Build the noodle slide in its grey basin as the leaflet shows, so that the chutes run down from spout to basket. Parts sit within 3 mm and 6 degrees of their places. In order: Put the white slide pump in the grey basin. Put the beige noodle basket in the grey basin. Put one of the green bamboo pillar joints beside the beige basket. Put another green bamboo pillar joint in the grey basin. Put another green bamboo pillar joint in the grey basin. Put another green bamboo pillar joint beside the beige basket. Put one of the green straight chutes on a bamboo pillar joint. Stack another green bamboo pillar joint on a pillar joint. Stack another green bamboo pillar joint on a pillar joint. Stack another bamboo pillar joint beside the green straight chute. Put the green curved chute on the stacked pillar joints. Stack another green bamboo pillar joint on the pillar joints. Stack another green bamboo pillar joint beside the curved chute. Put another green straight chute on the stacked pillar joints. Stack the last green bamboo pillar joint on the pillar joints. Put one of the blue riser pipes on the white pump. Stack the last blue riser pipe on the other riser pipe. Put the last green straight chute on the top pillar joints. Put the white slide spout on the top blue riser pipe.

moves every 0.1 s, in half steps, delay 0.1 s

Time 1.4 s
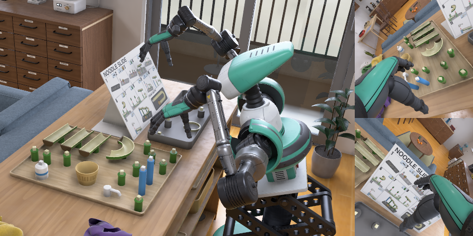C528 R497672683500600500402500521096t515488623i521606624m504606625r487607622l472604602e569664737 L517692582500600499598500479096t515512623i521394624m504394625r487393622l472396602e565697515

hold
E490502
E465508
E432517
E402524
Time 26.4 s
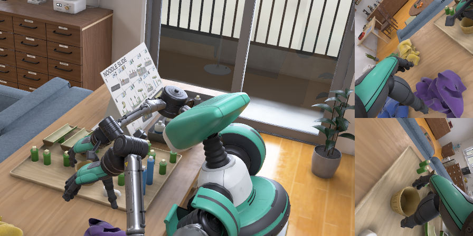C528 R448729574509597524406500534087t515495624i524597625m506598625r490540566l479539560e515686625 L467692488500600499594500467096t515512623i521394624m504394625r487393622l472396602e507697416

R501518498
hold
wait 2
Rt500505500i500495500m500495500
hold
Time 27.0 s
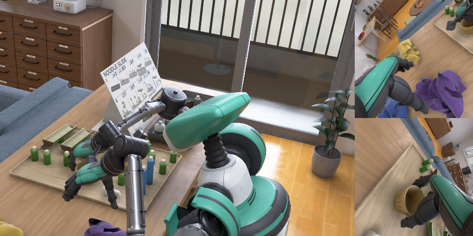C528 R448731574509597524406500534087t515495624i524597625m506598625r490540566l479539560e515687626 L467692488500600499594500467096t515512623i521394624m504394625r487393622l472396602e507697416

Ri500495500m500495500
Rt500504500i500495500m500495500
Rt500504500i500495500m500495500
Rt500504500i500495500m500495500
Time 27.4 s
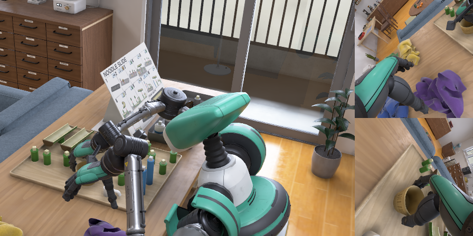C528 R448731574509597524406500534075t515501625i524591625m506592625r490540566l479539560e515687626 L467692488500600499594500467096t515512623i521394624m504394625r487393622l472396602e507697416

Rt500504500i500495500m500495500
Rt500504500i500495500m500495500
Rt500504500i500495500m500495500
Rt500499500i499500500m500499500
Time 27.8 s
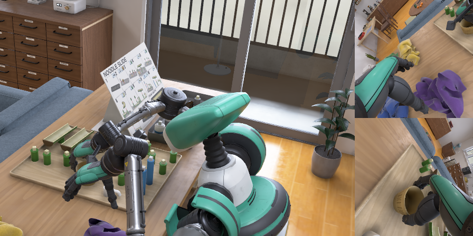C528 R448731574509597524406500534065t515505625i524585625m506586625r490540566l479539560e515687626 L467692488500600499594500467096t515512623i521394624m504394625r487393622l472396602e507697416

Rt500507500i499497500m500498500
Rt501515500i499494500m500495499r500500497l500500498
Rt501521499i500490500m500492499
Rm500491499r500500497l501500497
R502484501t501519498i499489499m500490498r500500497l501501497
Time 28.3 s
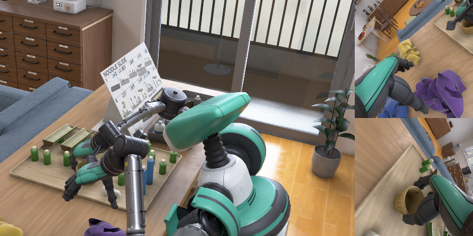C528 R448731574509597524406500534063t515507625i524584625m506585625r490540564l479539558e515687626 L467692488500600499594500467096t515512623i521394624m504394625r487393622l472396602e507697416

R502454501i499489499
R502424504500498500500r500500497l500500498
R507404507500496500500t501520499r500500497l500500498
R524408525500490500500e531466523
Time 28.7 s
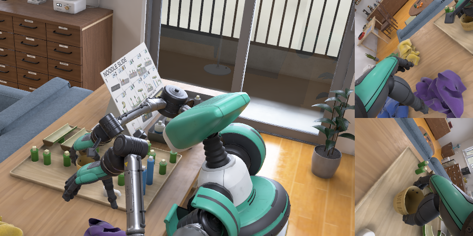C528 R448720574509597524406500533062t515507624i524583625m506584625r490540560l479539555e516682625 L467692488500600499594500467096t515512623i521394624m504394625r487393622l472396602e507697416

R549432549500482500500r500501498l500501498e556480556
R568460571500476500500e578498582
R574486580500472500500e588520589
R577494584500470500500r500501499l500501499e601528586
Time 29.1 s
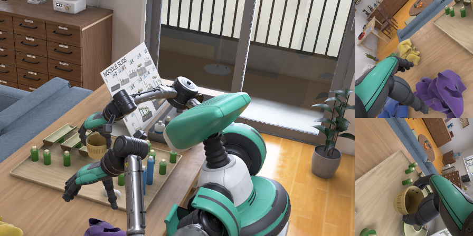C528 R459708586505597525402500519062t515507624i524583625m506584625r490541558l479540553e531681640 L467692488500600499594500467096t515512623i521394624m504394625r487393622l472396602e507697416

R579502583501470498500e610538580
R579502583501470498500e618542568
R579500583500470500500r499501499l500501499e625540551
R579500583500470500500e632542539
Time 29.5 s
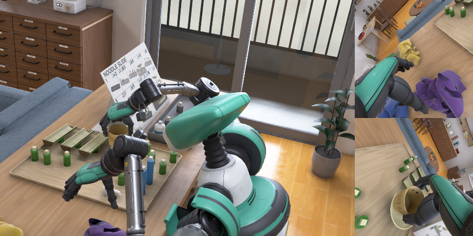C528 R474708604499597526400499497062t515507624i524583625m506584625r490541557l478541552e555690656 L467692488500600500594500467096t515512623i521394624m504394625r487393622l472396602e507697416

R578500585501470498500
R576500584501470498500
R578502582501470498500
R579500583501472498500
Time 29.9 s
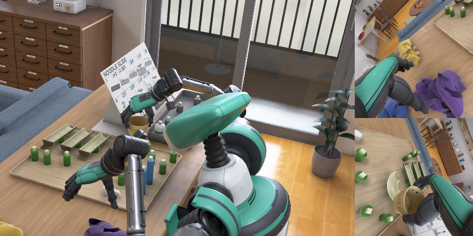C528 R490708622492597525403499474062t515507624i524583625m506584625r490542556l478542551e584699659 L467692488500600499594500467096t515512623i521394624m504394625r487393622l472396602e507697416

R579500583501472498500
R578500585501470498500
R578500585499470497500e571530472
R576500584499470497500
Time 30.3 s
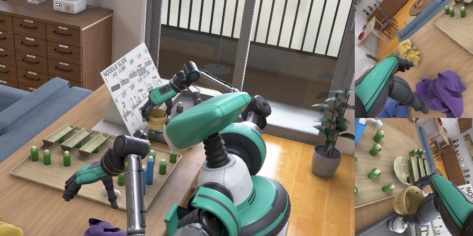C528 R506708640487596523411499454062t515507624i524583625m506584625r490542556l478542551e605705653 L467692488500600500594500467096t515512623i521394624m504394625r487393622l472396602e507697416

R576500584501470498500
R576502584501470498500
R579502583501470498500
R579502583499470497500e508510496
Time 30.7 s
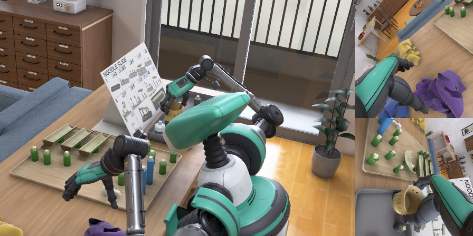C528 R522708658482596519424499435062t515507624i524583625m506584625r490542556l478542551e613709649 L467692488500600499594500467096t515512623i521394624m504394625r487393622l472396602e507697416

R576502584501470496500
R571512578502470497500
R564532571502474497500
R546550550501482496500
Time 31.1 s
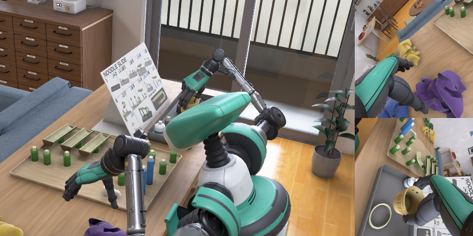C528 R537710676478596515440499420062t515507624i524583625m506584625r490542556l478542551e613710648 L467692488500600499594500467096t515512623i521394624m504394625r487393622l472396602e507697416

R522562524
R506550506501498498500
R500524500
hold
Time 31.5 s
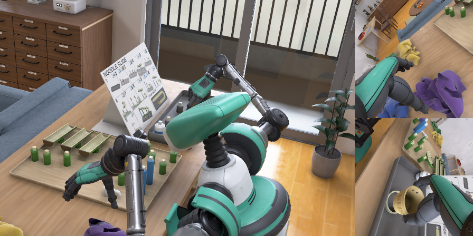C528 R541721681478597514444499417062t515507624i524583625m506584625r490542556l478542551e616711646 L467692488500600499594500467096t515512623i521394624m504394625r487393622l472396602e507697416

hold
R494516498499500497500
R489532495498500496500
R489538495498500496500e500506500
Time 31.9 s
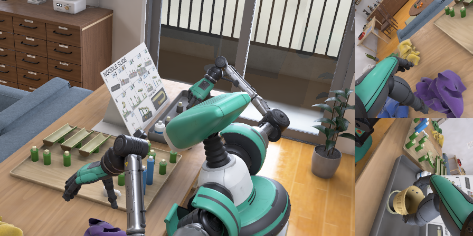C528 R540723680479597514444500417062t515507624i524583625m506584625r490542556l478542551e617711646 L467692488500600499594500467096t515512623i521394624m504394625r487393622l472396602e507697416

R495532497e501512498
R498528499e506508494
R500524500
R501514498
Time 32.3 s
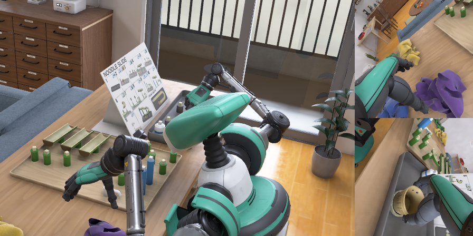C528 R539730680480597513444500417062t515507624i524583625m506584625r490542556l478542551e618712645 L467692488500600499594500467096t515512623i521394624m504394625r487393622l472396602e507697416

hold
R500502500498500499500
hold
hold
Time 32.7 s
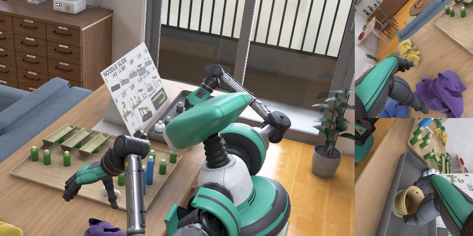C528 R539731679480597513444499417062t515506624i524583625m506583625r490542556l478542551e618712645 L467692488500600499594500467096t515512623i521394624m504394625r487393622l472396602e507697416

Rt501515500i500493500m499494500r500501500
Rt500505500i500498500m500498500
R502500501t500499500i500501500m500501500r500499500
Rt500499500i500501500r500499500
R500498500t500498500i500502500m500502500
R500498500t500498500i500502500m500502500
Rt500495500i500507500m500507500r500500501l500499501
R500498500t500490500i500512500m500512500r500498503l500500503
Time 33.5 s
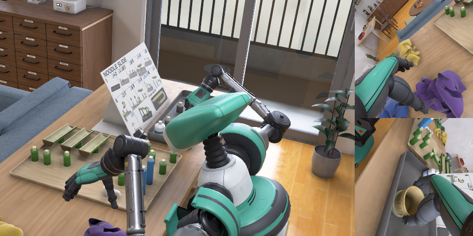C528 R539731680481597512444499417070t514502624i524588625m506588625r490542556l478542551e618712645 L467692488500600499594500467096t515512623i521394624m504394625r487393622l472396602e507697416

R500496500t500493500r500499506l500499504
R500492500i500506500l501497504
R500472500r500500503l501498505
R498450496r500500502
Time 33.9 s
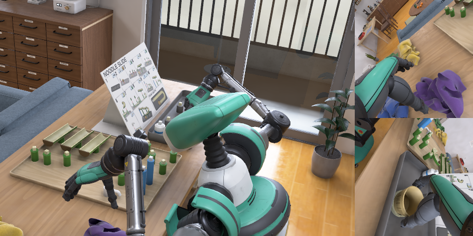C528 R539730680481597512444499417088t514495624i524598625m506598625r490540562l478539556e617712646 L467692488500600499594500467096t515512623i521394624m504394625r487393622l472396602e507697416

R488428482500506500500r500500502
R478420464500516500500r500500502l500500502
R463442440502526501500r500500502
R451474422502534501500t501500500r500500502e510508492
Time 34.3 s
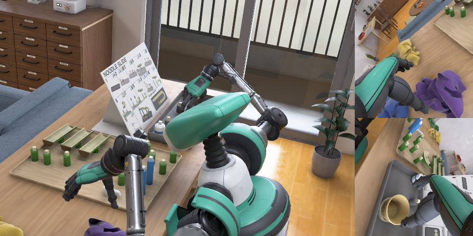C528 R536715674482597514438500422088t514495624i524598626m506598625r490540564l478539559e615710648 L467692488500600499594500467096t515512623i521394624m504394625r487393622l472396602e507697416

R445492413499538502500e515510488
R444496410499538502500e510504492
R444496410499538502500e500498500
R442496409501538503500
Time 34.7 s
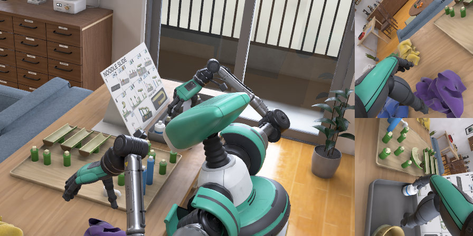C528 R524713653488597520417501445088t515496624i524598626m506598625r490540566l478539560e616711646 L467692488500600499594500467096t515512623i521394624m504394625r487393622l472396602e507697416

R442496409501538503500
R442496409499538502500
R444496410499536502500
R443496412499536502500
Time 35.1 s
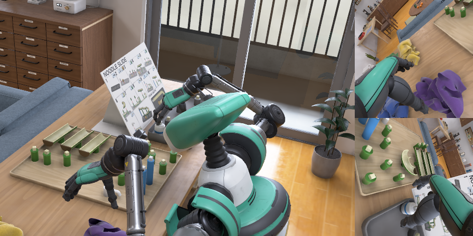C528 R513712634493597524405501470088t515496624i524598626m506598625r490540566l478539560e608706651 L467692488500600499594500467096t515512623i521394624m504394625r487393622l472396602e507697416

R441496411499538502500
R442496409499538502500
R442496409499538502500e349460530
R444496410499538502500e336452512
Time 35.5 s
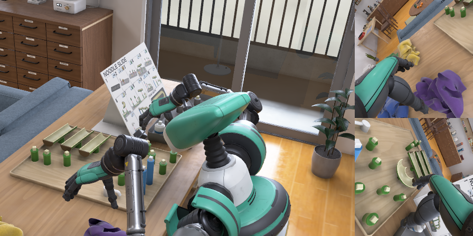C528 R503712617499597525400501494088t515496624i524598626m506598625r490540566l478539560e590701658 L467692488500600499594500467096t515512623i521394624m504394625r487393622l472396602e507697416

R445496409499538502500e333446488
R443498408500538500500e343438466 Le499504502
R442496409500538500500e364420444
R444494410500538500500e391404426
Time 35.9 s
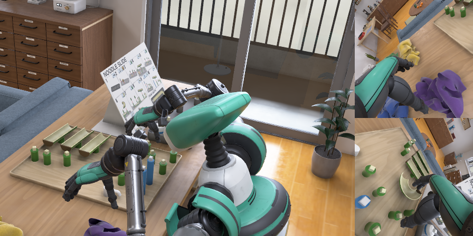C528 R490711596507597525403501526088t515496624i524598626m506598625r490540566l478539560e548685652 L467692488500600499594500467096t515512623i521394624m504394625r487393622l472396602e507697416

R445494409500536500500e412398411
R446498412500536500500e421414402
R450518419499534502500e431440404
R459538432499528502500e442464417
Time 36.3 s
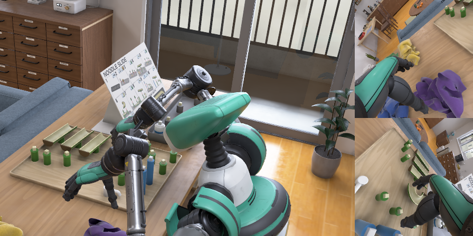C528 R480712577514596522414500551088t515496624i524598626m506598625r490540566l478539560e531667631 L468692488500600499594500467096t515512623i521394624m504394625r487393622l472396602e507697416

R476554460499516502500e461492453
R493556486499506502500e478510486
R502538501
R502514501
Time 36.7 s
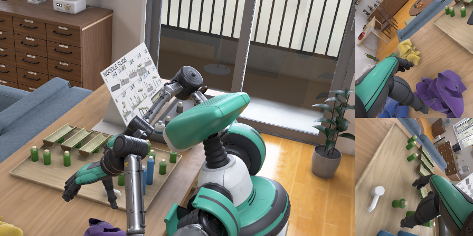C528 R477722572515597521418500558088t515496624i524598626m506598625r490540566l478539560e526667625 L467692488500600499594500467096t515512623i521394624m504394625r487393622l472396602e507697416

hold
hold
Rt500502500i500498500m500496500
R500502500t500505500i500496500m500494500
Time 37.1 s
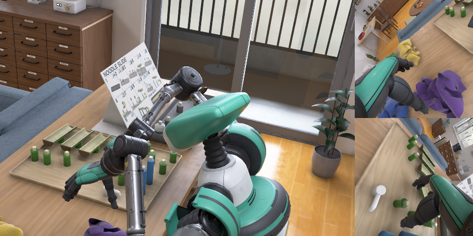C528 R477722572515597521418500558087t515496624i524598626m506597625r490540566l478539560e526667625 L467692488500600499594500467096t515512623i521394624m504394625r487393622l472396602e507697416

Ri500496500
R500502500t500504500i500496500m500495501
R502502501t500504500i500496500m500495501
R502504501t500504500i500496500m500495500
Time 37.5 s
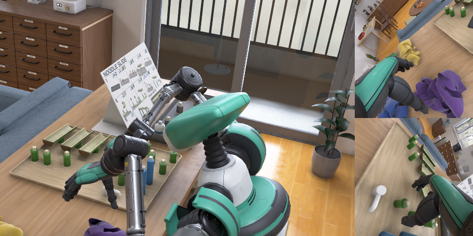C528 R477723572515597521418500558074t515502625i524592626m506590626r490540566l478539560e525667625 L467692488500600499594500467096t515512623i521394624m504394625r487393622l472396602e507697416

R500504500t500504500i500496500m500495500
Rt500504500i500496500m500495500
R500502500t500504500i500496500m500495500
R502504501t500504500i500496500m500495500
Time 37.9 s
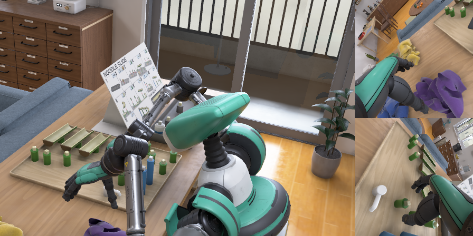C528 R476724572515597521418500558065t515506625i524588626m506584626r490540566l478539560e525667625 L467692488500600499594500467096t515512623i521394624m504394625r487393622l472396602e507697416

Rt500504500i500496500m500495500
R502502501t500504500i500496500m500495500
R503506502500504500500t500504500i500495500m500495500
R505512503501508498500t500504500i500495500m500495500
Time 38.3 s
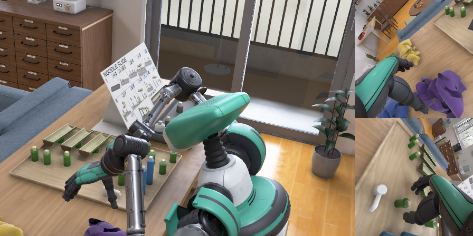C528 R477725573515597521419500558054t515511625i524582626m506578626r490540566l478539560e525668626 L467692488500600499594500467096t515512623i521394624m504394625r487393622l472396602e507697416

R505528503501508498500t500504500i500495500m500495500
R503542502t500504500i500495500m500495500
R503544502502502501500t500504500i500495500m500495500
R502534501t500504500i500495500m500495500
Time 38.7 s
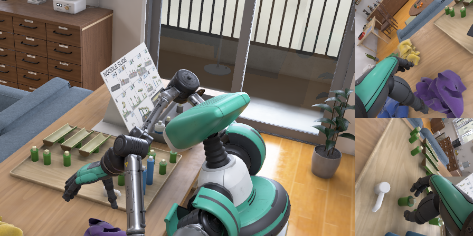C528 R478732573516596521421500562043t515516625i524576626m506571626r490540566l478539560e523671625 L467692488500600499594500467096t515512623i521394624m504394625r487393622l472396602e507697416

R501518498t500504500i500494500m500495500
Rt500505500i500494500m500495500
Rt500505500i500494500m500495500
Rt500505500i500494500m500494500
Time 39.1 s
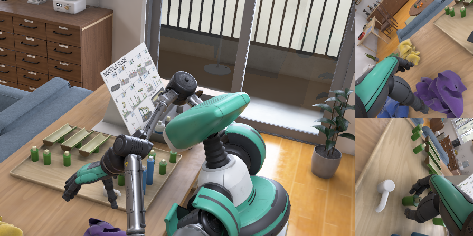C528 R478735573516596522421499562031t515521625i524568626m506565626r490540566l478539560e522672625 L467692488500600499594500467096t515512623i521394624m504394625r487393622l472396602e507697416

Rt500505500i500494500m500494500
Rt499505500i500494500m500494500
Rt499501500i500494500m500499500
Ri500494500m500500499
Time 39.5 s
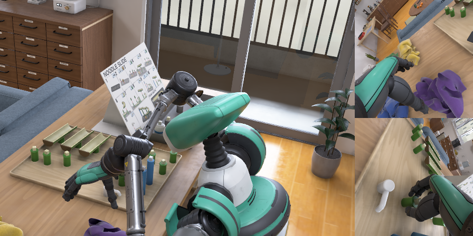C528 R478735573516596522421499562023t515524625i524562626m506561626r490540566l478539560e522672625 L467692488500600499594500467096t515512623i521394624m504394625r487393622l472396602e507697416

R500494500t500504499i500498499m500497498
R500470500t501512498i499497499m500494498r500500499l501500499e512482500
R501438503t502517496i499495497m500492497r500500497l501500497
R504410508500498500500i499494498
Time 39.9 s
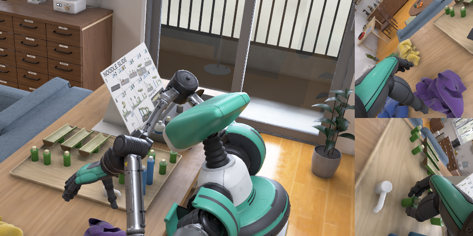C528 R478731573516596522421499562021t515524625i524561626m506560626r490540565l479539559e523670625 L467692488500600499594500467096t515512623i521394624m504394625r487393622l472396602e507697416

R510402518500494500500r500500497l501500497
R520418549500486500500i498493498m499492497r500500497l501501497
R531446580500476500500t501516496i498492497m499491496e583504574
R539474600500470500500t501517495i498491497r500500497l500500498e601526590
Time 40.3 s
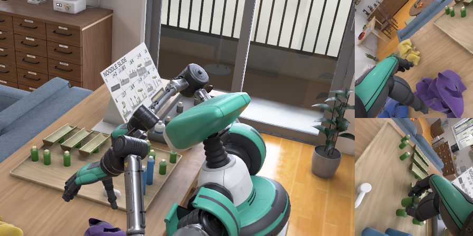C528 R480713580514596522417499555020t516526624i524561626m506560626r490540561l479540555e531665630 L467692488500600500594500467096t515512623i521394624m504394625r487393622l472396602e507697416

R543490605500468500500t501519495m500490496r500501497l500500498e610548591
R543496605500468500500l500500498e616562581
R543498605503468499500r500501498l500501498e622572569
R542498607503468499500r500501498l500501498e623578550
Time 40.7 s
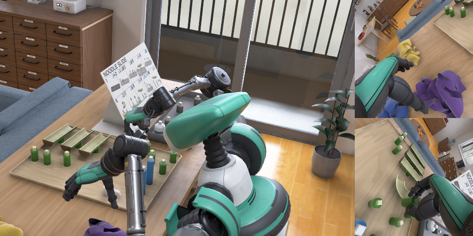C528 R489711606508596525405500531020t516526624i524561625m506560626r490541558l479540553e560679653 L467692488500600500594500467096t515512623i521394624m504394625r487393622l472396602e507697416

R542498607500468500500e623588535
R544498608500468500500e617592519
R546498609501468498500r499501499l500501499
R545498606501468498500
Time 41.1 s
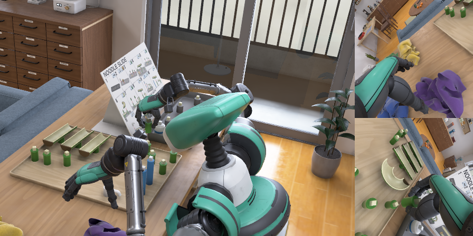C528 R497710629502597526400500508020t516526624i524561625m506560626r490542556l478541551e585697659 L467692488500600499594500467096t515512623i521394624m504394625r487393622l472396602e507697416

R543498605503468499500
R544498608503468499500
R544498608501468498500
R545500606501468498500
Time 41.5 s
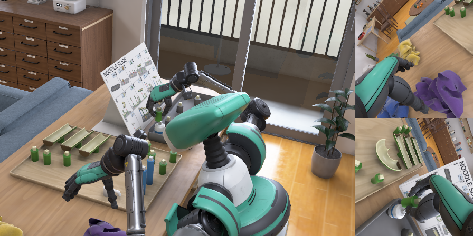C528 R504710649497597526401500487020t516526624i524561625m506560626r490542556l478542551e598706656 L467692488500600500594500467096t515512623i521394624m504394625r487393622l472396602e507697416

R543500605500468500500e520524487
R543498605500468500500
R539502600503468499500
R529522569503478499500
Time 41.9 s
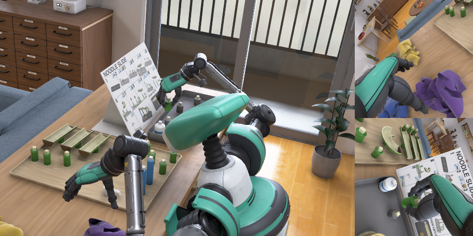C528 R513710674490597523408500461020t516526624i524561625m506560626r490542556l478542551e604710654 L467692488500600499594500467096t515512623i521394624m504394625r487393622l472396602e507697416

R516542534501488498500
R506532513
hold
hold
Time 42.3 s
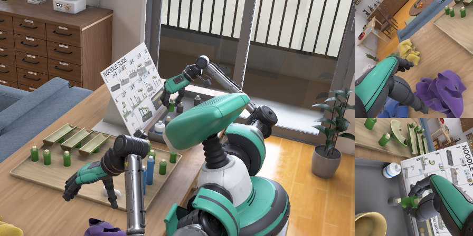C528 R515716679489597523410500456020t516526624i524561625m506560626r490542556l478542551e606711653 L467692488500600499594500467096t515512623i521394624m504394625r487393622l472396602e507697416

hold
hold
R495518497497498501500
R490536493496494499500
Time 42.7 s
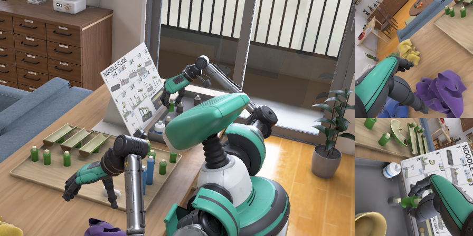C528 R515717679489597522410500455020t516526624i524561625m506560626r490542556l478542551e606712653 L467692488500600499594500467096t515512623i521394624m504394625r487393622l472396602e507697416

R492540495
R495532497e506512494
R498528499
R500524500
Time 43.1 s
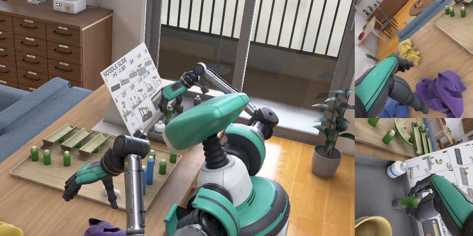C528 R513724678489597521411500454020t516526624i524561625m506560626r490542556l478542551e607713652 L467692488500600499594500467096t515512623i521394624m504394625r487393622l472396602e507697416

R500516500t500519495r500501500
hold
hold
hold
R502502501t500510498i499495499m500495499
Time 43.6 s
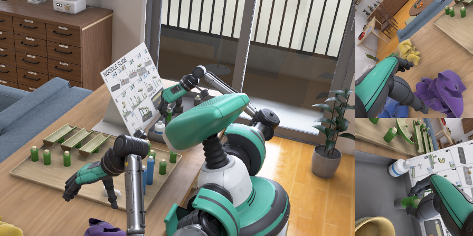C528 R513726678488597521411499454022t515524625i524561626m506560626r490543556l478542551e608714651 L467692488500600499594500467096t515512623i521394624m504394625r487393622l472396602e507697416

Rt501500500i500500501m500499500
R500500500t500499500i500501500m500501500
Rt500499500i500502500m500502500
Rt500499499i500502499m500502499
R502498501t500498500i500503500m500503500
Rt500492500i500510500m500511500r500498503l500499503
R500492500t500488500i500515500m500516500r500497504
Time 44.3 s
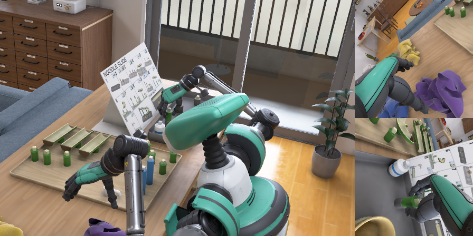C528 R513726678489597521411500454027t515522624i524564626m506563626r490543556l478542551e608714651 L467692488500600499594500467096t515512623i521394624m504394625r487393622l472396602e507697416

R500472500t500489500i500515500m500516500r500498507l501498506
R498448496t500495500l500499504
R488428482r500499503l500500503
R475424465499498502500t500501500r500500502l500500502
